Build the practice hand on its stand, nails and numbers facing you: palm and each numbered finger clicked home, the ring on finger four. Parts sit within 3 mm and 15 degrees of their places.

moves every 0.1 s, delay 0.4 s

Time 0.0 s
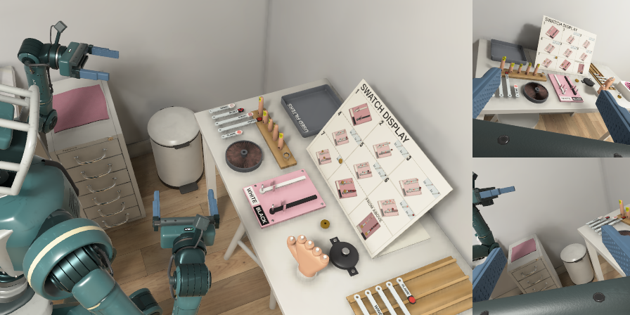C551 R469708398484508598598515514110e458774326 L413700496598517495498482402110e338763507

hold
R500499500 L500498500
R500495500e500495500 L500495500e500495500
R500489500e500489500 L500489500e500489499
R500483500e499483500 L500484500e499484499
R500479500e500479500 L500479500e500480500
R500475500e502476499 L500475500e501475502
R500473500e504474498 L500473500e502473503
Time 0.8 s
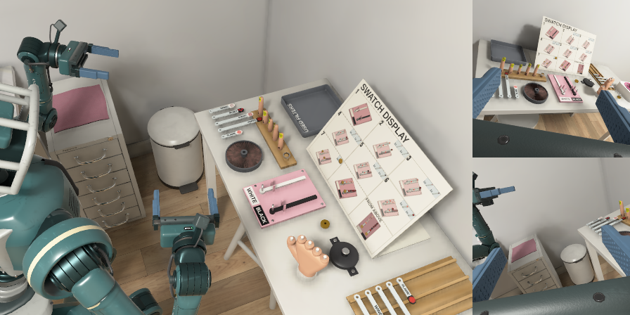C551 R469705398484508598598515514110e458772326 L413698496598517495498482402110e339760507

R500476500e502476499 L500476500e501475502
R500478500e500479500 L500479500e500478500
R500479500e500480501 L500480500e499479500
R500478500e501479500 L500478500e500478500
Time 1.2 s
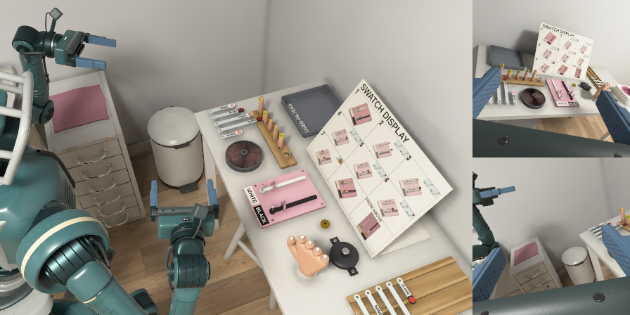C551 R469697398484508598598515514110e458764326 L413689496598517495498482402110e339753508

R500480500e499480500 L500479500e500479500
R500480500e499480500 L500479500e500480500
R500480500e499480501 L500480500e500481499
R500479500e500479500 L500480500e500480499
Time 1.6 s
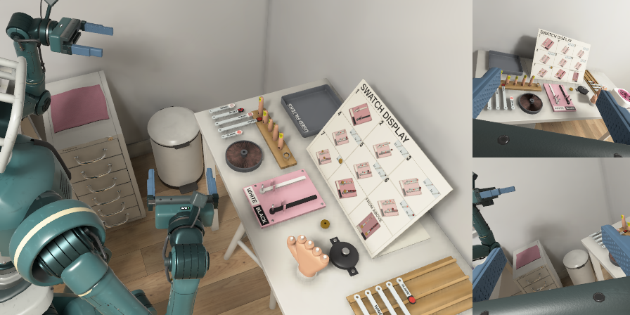C551 R469686398484508598598515514110e459752326 L413678496598517495499482402110e339740508

R500479500e500479500 L500479500e500479500
R500479500e500479500 L500479500e500479500
R500479500e499480500 L500479500e499479500
R500479500e499479500 L500479500e499479500
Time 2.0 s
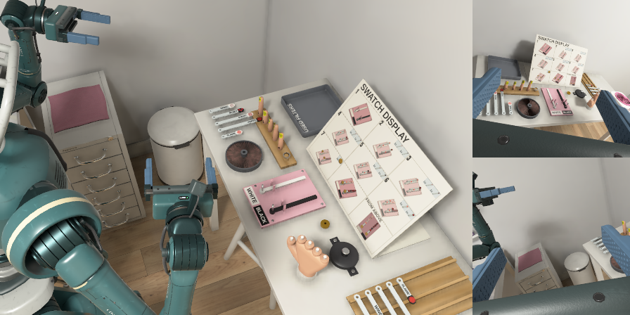C551 R469677398484508598598515514110e459743326 L413670496598517495498482402110e339732508

R500479500e499479500 L500479500e500479500
R500479500e500479500 L500479500e500480499
R500479500e500479500 L500479500e500479500
R500480500e499480501 L500480500e500480499
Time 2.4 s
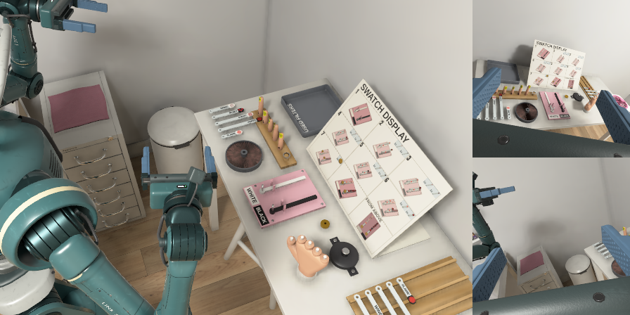C551 R469668398484508598598515514110e459734326 L413660496598517495498482402110e339722508

R500484500e496483502 L500484500e498484497
R500489500e495489502 L500489500e498489496
hold
hold
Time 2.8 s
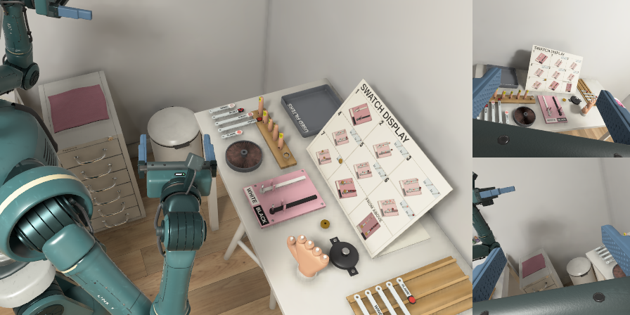C551 R469659398484508598598515514110e459725326 L413651496598517495498482402110e339714508

L500499500
hold
hold
hold
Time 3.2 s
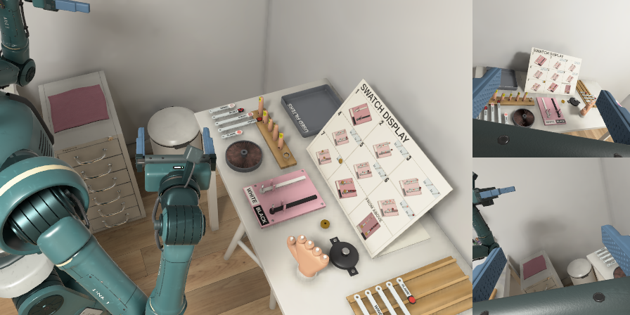C551 R469656398484508598598515514110e457722326 L413649496598517495498482402110e338711507

B504498495
B512493485
B522486472
B532480460
B540475449
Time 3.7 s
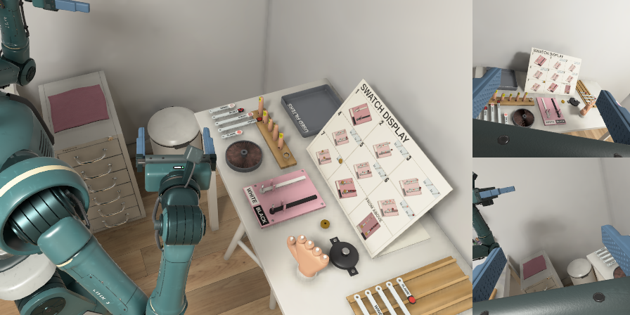C551 R469656397484508598598515514110e458722326 L413649496598517495498482402110e339711507

B546470440
B551466434
B555464429
B556463427
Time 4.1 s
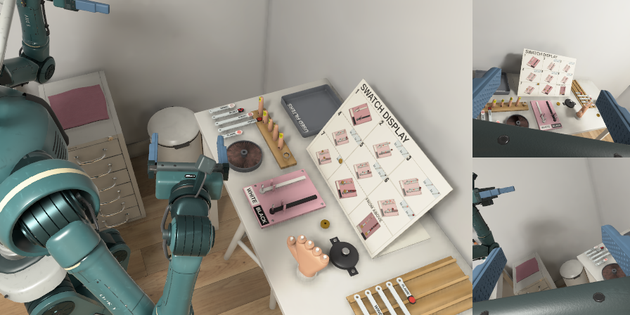C551 R481656390494508600599515505110e464722319 L434649493598517486489482402110e366711512

B555463428
B553465431
B549467435
B544471442
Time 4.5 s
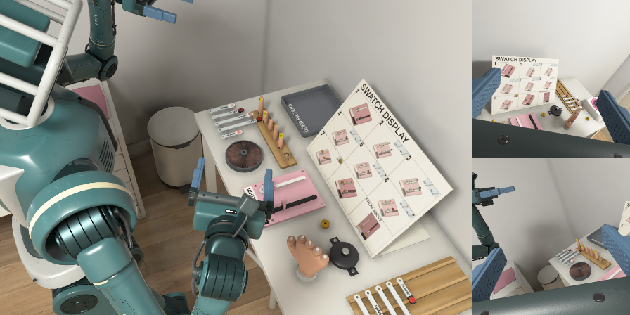C551 R502656373511508599598515488110e472722307 L473649483594517470473482405110e404711513

B537476452
B529482463
B519488475
B509495488
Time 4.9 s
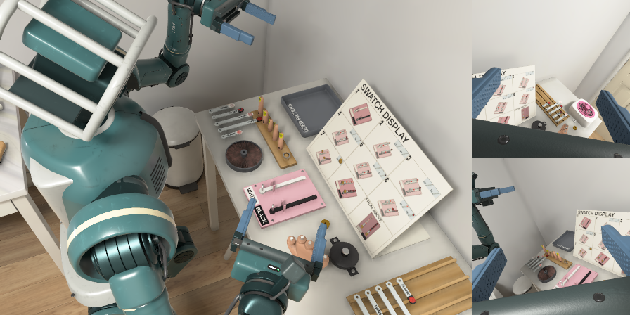C551 R524656345533508594593515466110e480722286 L522649459584517449452482414110e466711503

hold
hold
hold
hold
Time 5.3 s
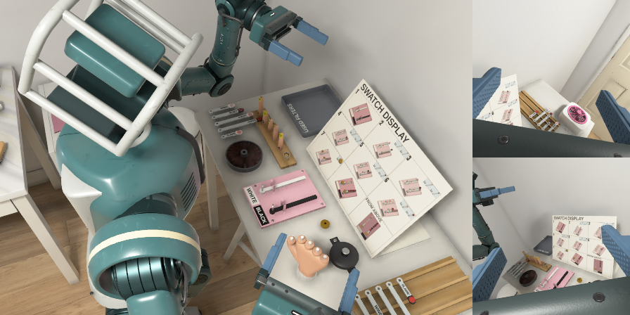C551 R532656332542508590589515457110e482722279 L541649445579517441444482419110e485711496

hold
hold
R503505506496501501460
R508511512492501503460
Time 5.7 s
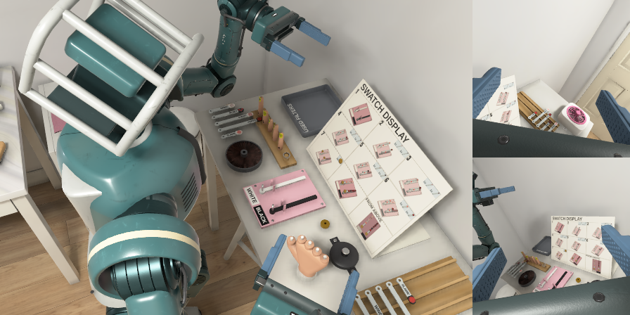C551 R531656332542508590589515457110e482722279 L540649445579517441444482419110e484711496

R512517520488502506460
R515521525484502507463
R516524526482502507500
R517524526483503507500
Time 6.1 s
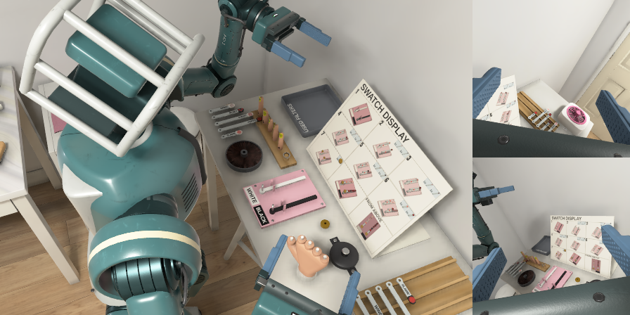C551 R532658334543512590589514456104e482720278 L540649445579517441444482419110e484711496

R516522524484503507500
R514520523485503506500e513446480
R512520520486503506500e518454489
R511520518487504506500e530476504
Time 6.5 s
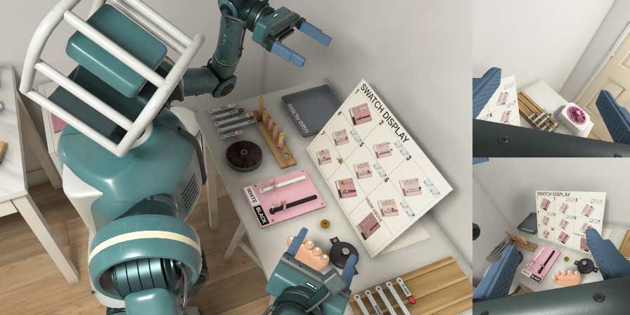C551 R539667344543536583586512450068e485706268 L540649445579517441444482419110e485711496

R511519517488504505500e539495518
R512520520488505505500
R511523522488507506500
R508525522489509506500
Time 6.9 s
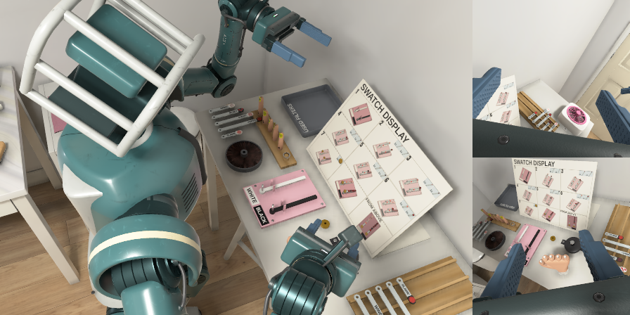C551 R544676353541557571583508445062e493689263 L540649445579517441444482419110e485711496

R507525520490511506500e533500528
R505526519491512506500
R504527518493513505500
R502528518495514505500
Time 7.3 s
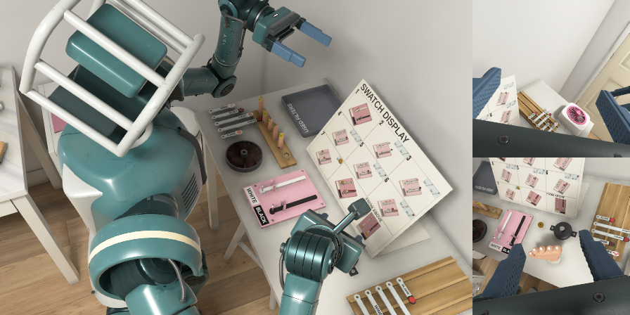C551 R549686362541572556577505437062e511690275 L540649445579517441444482419110e484711496

R500528517496515504500
R498528516497517504500e514509527
R496529516498518503500e513502523
R495529516499519502500e513496520
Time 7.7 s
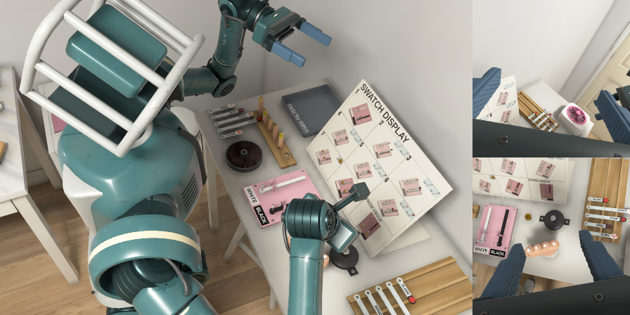C551 R551697370543581539564502423062e521692287 L540649445579517441444482419110e485711496

R495529515499519502500e514493521
R495529514499519503500e514492523
R495528513499519503500e513493524
R495525512499519502500e512493526
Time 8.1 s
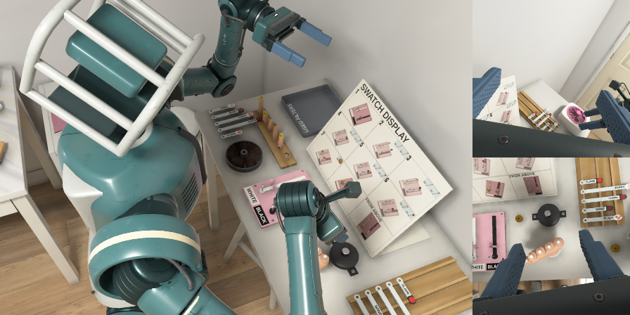C551 R550710378547585524543501410062e527694297 L540649445579517441444482419110e484711496

R495522510499519501500e511492526
R495520508500520501500e510489525
R495518506500520500500e509489524
R495516504499519500500e508489524
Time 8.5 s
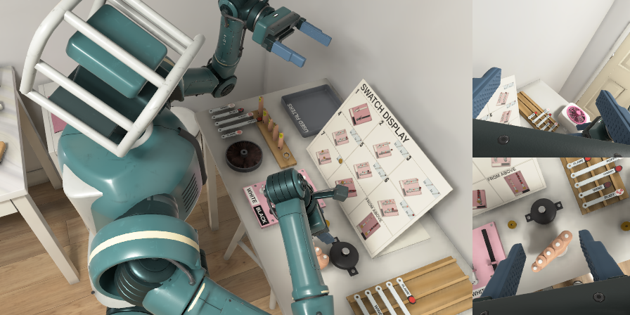C551 R548722383549587509516501401062e532691308 L540649445579517441444482419110e485711496

R495514503499519500500e507488524
R496511502500519499500e506486522
R496509500500519499500e505484520
R495507499500519499500e505482518
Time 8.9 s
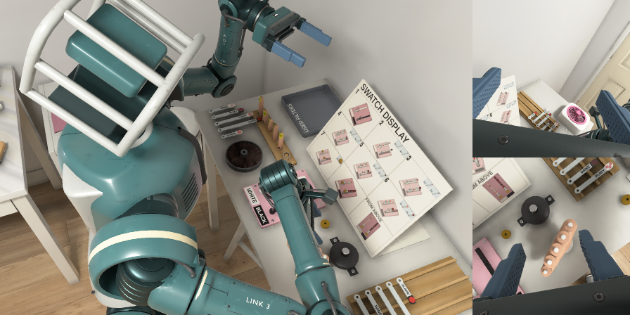C551 R546729386549587495490500400062e536688316 L540649445579517441444482419110e484711496

R495507499499519499500e504483519
R495507498499520499500e503484518
R495506498499519499500e502484517
R496505499499515499500e501487515
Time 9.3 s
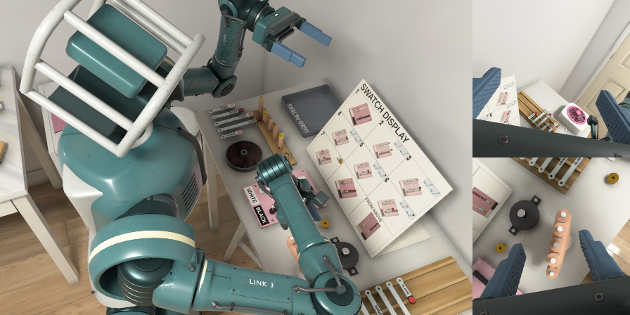C551 R544735387547586481463499407062e538682325 L540649445579517441444482419110e484711496

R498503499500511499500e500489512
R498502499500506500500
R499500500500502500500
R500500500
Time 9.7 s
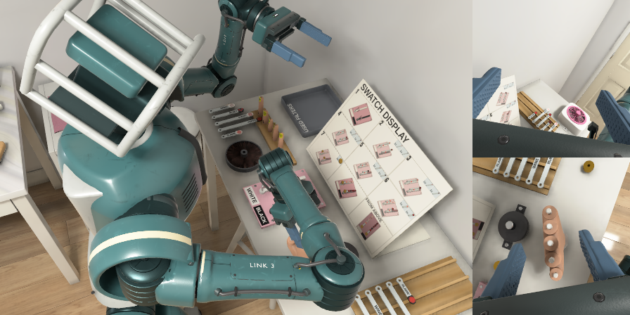C551 R542738386540585466436500423062e540674335 L540649445579517441444482419110e485711496

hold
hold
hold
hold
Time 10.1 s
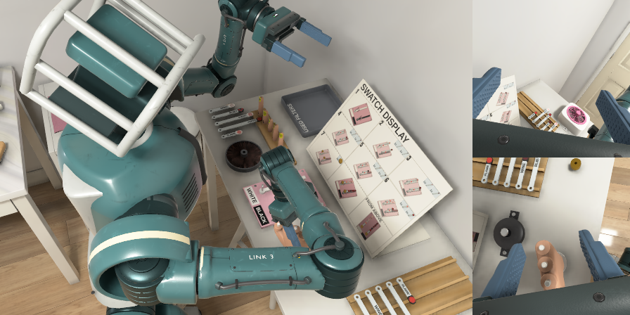C551 R541738386538585463430500428062e540672336 L540649445579517441444482419110e485711496

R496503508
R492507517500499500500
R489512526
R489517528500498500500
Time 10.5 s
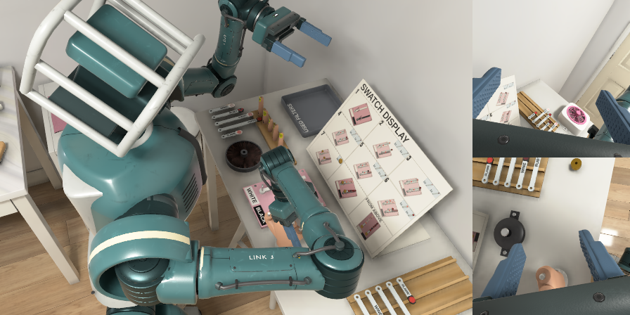C551 R542738386538585463430500428062e540672336 L540649445579517441444482419110e485711496

R491523522
R495527512500499500486
R498530505
R500529501
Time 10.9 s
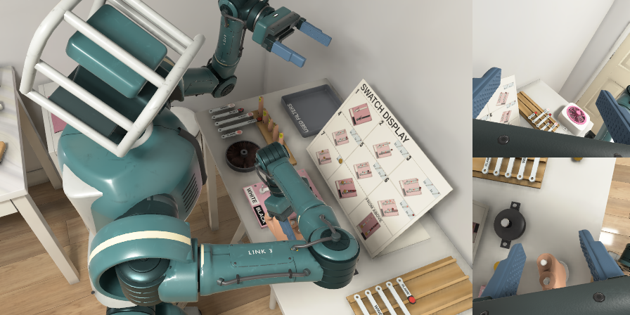C551 R538742394538585463431500428062e538676346 L540649445579517441444482419110e485711496

R501523499501500500500
R501516499
R500509499
R500503500
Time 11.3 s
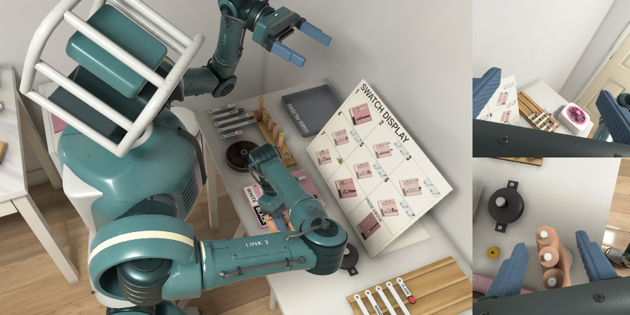C551 R536752398539585464432500427051e536682350 L540649445579517441444482419110e485711496

hold
hold
hold
R498499503
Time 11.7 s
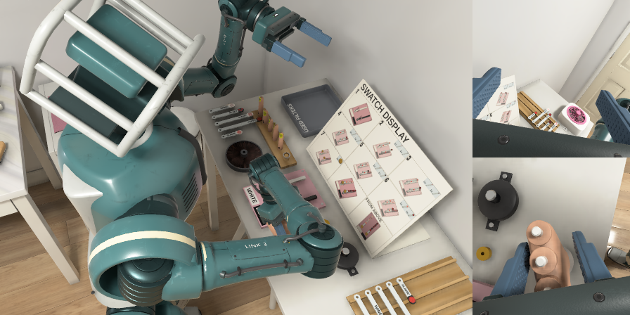C551 R536760398539585464432500426048e535686350 L540649445579517441444482419110e485711496

R496499507500499500500
R495500509
R495500508
R497500505
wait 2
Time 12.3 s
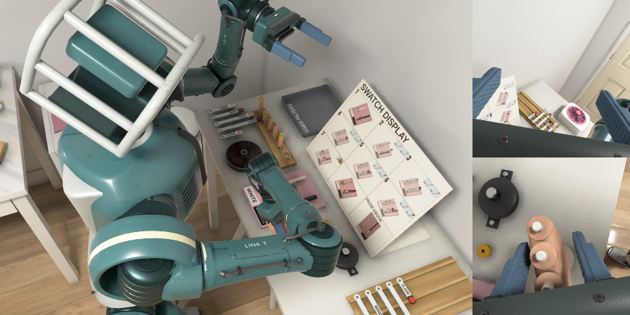C551 R536760400539585465433500426048e535686353 L540649445579517441444482419110e485711496

hold
hold
R500500500500500500460
R500500500500500500460
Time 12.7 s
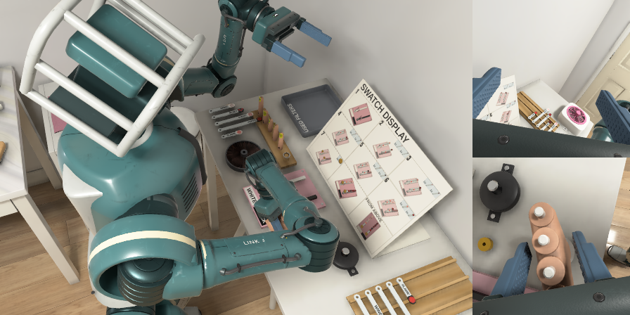C551 R535760401539585465433500426048e534686354 L540649445579517441444482419110e485711496

R500500500500500500460
R500500500500500500460
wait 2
R500495500e501494501
R500486500
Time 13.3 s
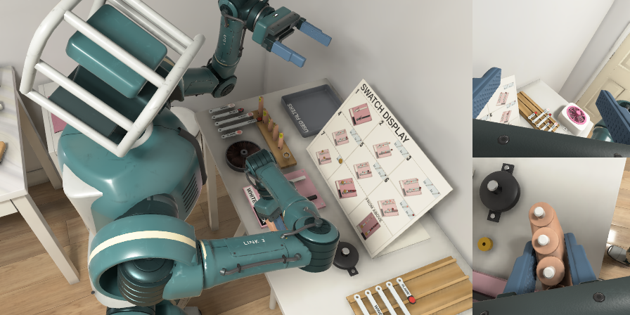C551 R535760401539585465433500426027e534686354 L540649445579517441444482419110e485711496

R501478500500497500500
R502473500500494500500
R504476499500490500500
R506485499500486500500
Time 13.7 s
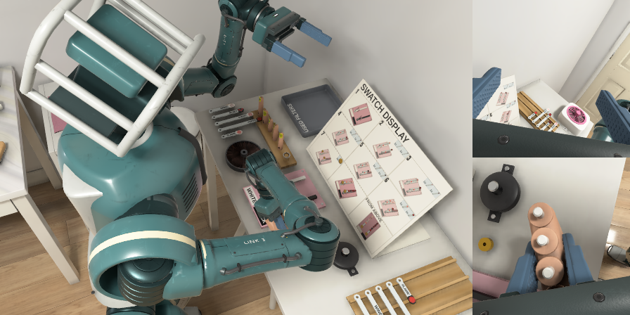C551 R535757401539585465433500426027e535684354 L540649445579517441444482419110e484711496

R508492499500483500500
R509494498500481500500
R508495498500481500500
R508495499500481499500
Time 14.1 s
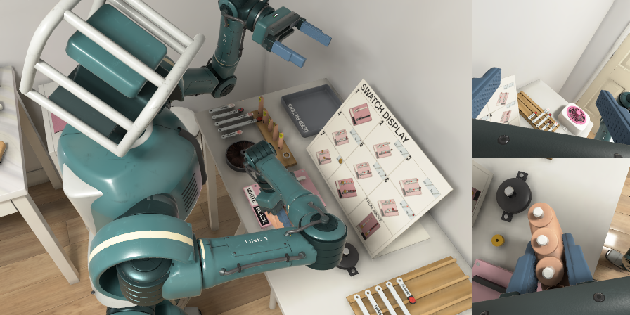C551 R536748401544585471444500417027e537678350 L540649445579517441444482419110e484711496

R508495499500481500500
R508495499500481500500
R507496498500481500500e503486482
R507496499500481500500e502485482
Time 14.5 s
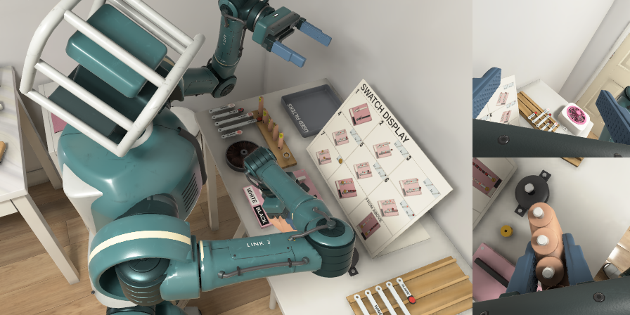C551 R540746401550585484469500405027e539673344 L540649445579517441444482419110e484711496

R507496499500481500500
R507497499500481500500
R507497499500481500500
R507497499500481500500
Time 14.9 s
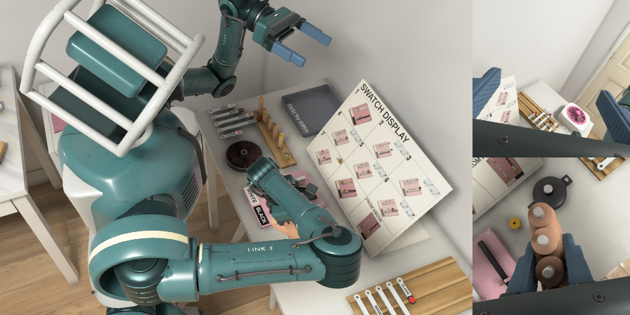C551 R543744400553585499497500400027e540667337 L540649445579517441444482419110e484711496

R506498499500481500500e498491481
R506499499501481500500e498489479
R505499498501481500500
R506499498500480500500
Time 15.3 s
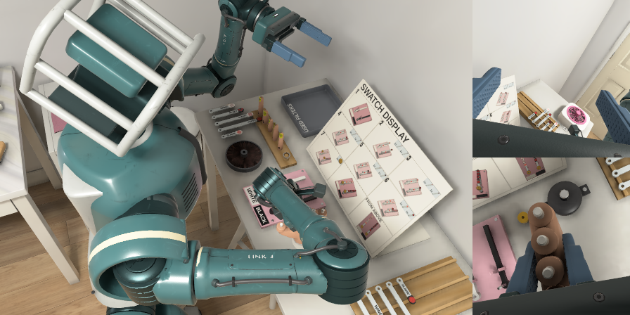C551 R546743400551585511522500402027e540665330 L540649445579517441444482419110e484711496

R505500499500481500500
R506499499500481500500e496490483
R505499498500481500500e495488486
R505499498500481500500e495488488
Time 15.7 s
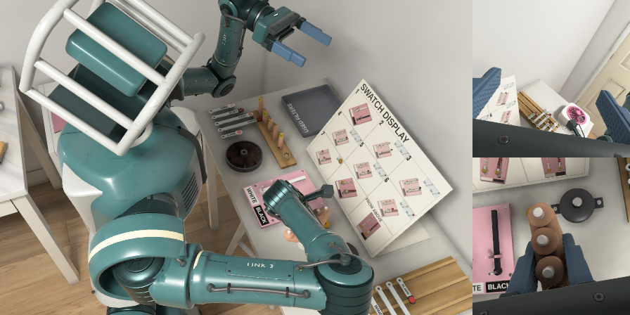C551 R548743399545585528552500415027e539660320 L540649445579517441444482419110e484711496

R505500498500481500500e496493488
R506500498500481500500e496500484
R504501497500481500500e496505484
R504501497500481500500e497505488
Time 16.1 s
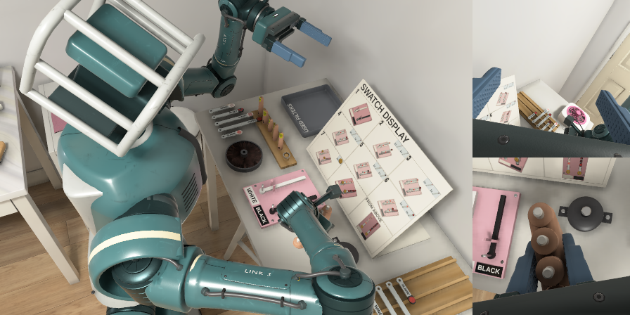C551 R550743398535585539574500433027e537656314 L540649445579517441444482419110e485711496

R504501498500480500500e497504489
R504502498500480500500e498505493
R504502497500480500500e498502494
R504501497501480499500
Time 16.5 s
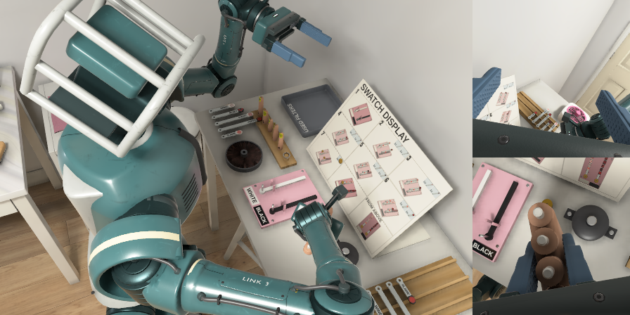C551 R552744397525585546588500453027e535657309 L540649445579517441444482419110e485711496

R504502497501480499500
R504502497500480500500
R504503496500480500500
R504503496500480500500
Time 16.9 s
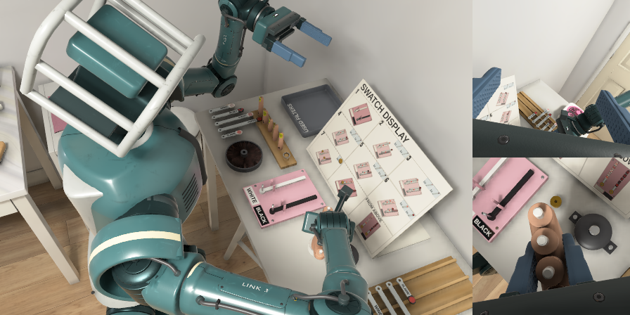C551 R555745396509585552599500483027e534659305 L540649445579517441444482419110e485711496

R504503496500480499500
R504503496500481499500
R503503496500483500500
R503502497500486500500
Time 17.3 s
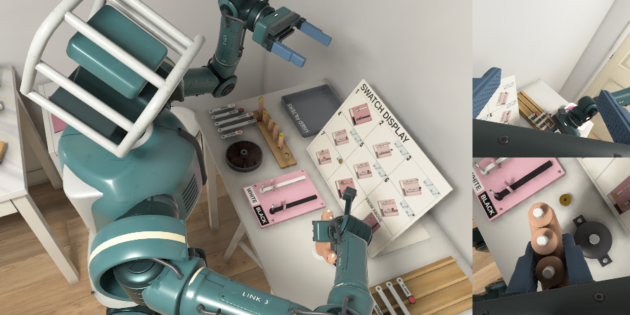C551 R557746394494585552599500511027e534667303 L540649445579517441444482419110e485711496

R502501498500492500500
R501500499500497500500
hold
hold
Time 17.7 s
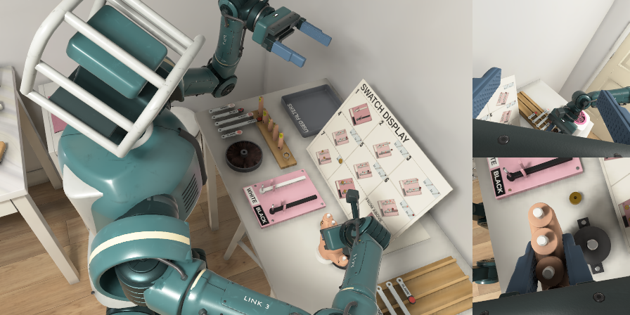C551 R558747393482585549594500533027e535672304 L540649445579517441444482419110e485711496

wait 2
R507499503
R516499507
R528499511500501499500
R534501513
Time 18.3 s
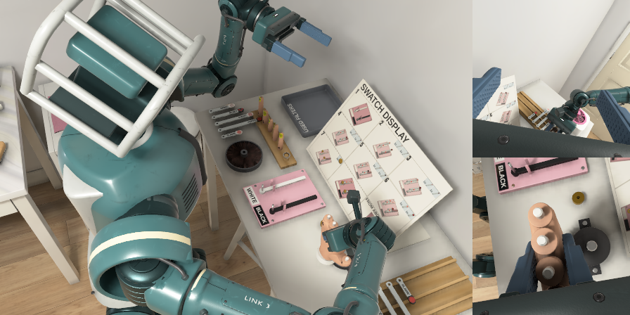C551 R558748393480585548593500538027e535674305 L540649445579517441444482419110e485711496

R527504510
R515508506501501500500
hold
R502501500
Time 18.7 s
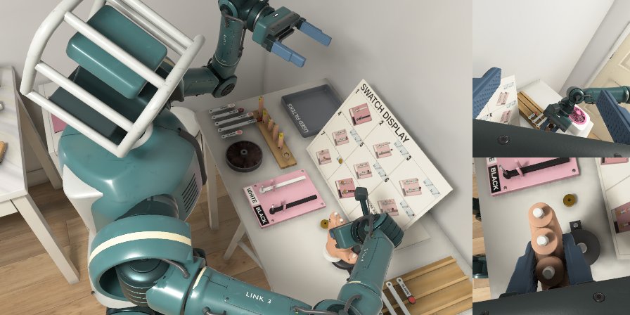C551 R567747396481585548593500537027e537676313 L540649445579517441444482419110e485711496

hold
R500500500
hold
hold
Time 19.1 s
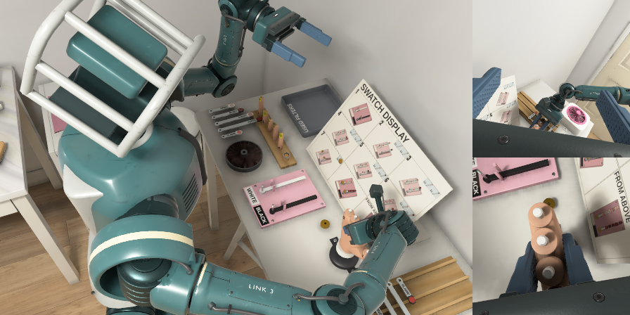C551 R573750398481585549593500536027e538679316 L540649445579517441444482419110e485711496

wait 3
R499501500
R499503500
R500505500
R501505500
R500505500
R500506500
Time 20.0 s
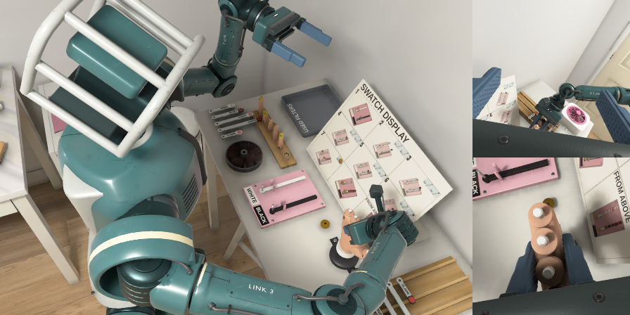C551 R572750398481585549593499536027e538679316 L540649445579517441444482419110e485711496

R500506500
R500505500
R500505501e501499504
R500505501e501499504
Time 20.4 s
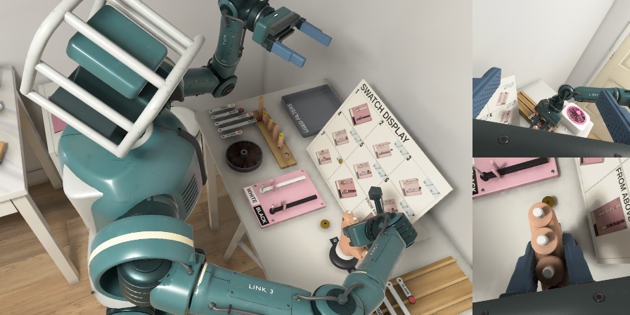C551 R572753398481585549593499536027e537680317 L540649445579517441444482419110e485711496

R500505500e500502502
R500506500
R500508500
R500510500
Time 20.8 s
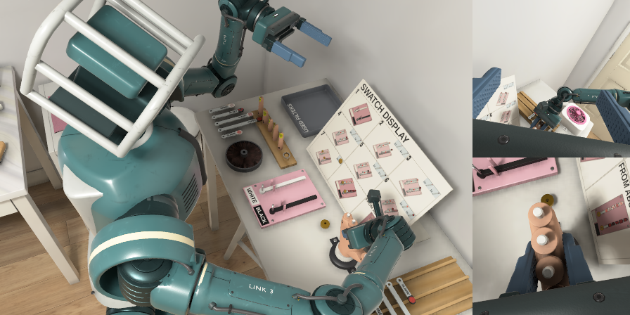C551 R573755398481585549593500536027e538681318 L540649445579517441444482419110e485711496

R500513500
R500515500
R500517500
R501500501
